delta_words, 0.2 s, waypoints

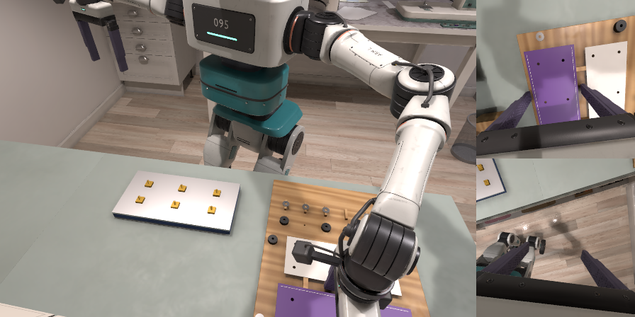R -402 357 843, 0 100 0, -82 0 57, 128. L 170 558 175, 0 100 0, 20 0 98, 122. Base. Camera 587, 0 67 74, 100 0 0

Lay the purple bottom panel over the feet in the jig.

R right 0 L right 0 close 18 B500500500
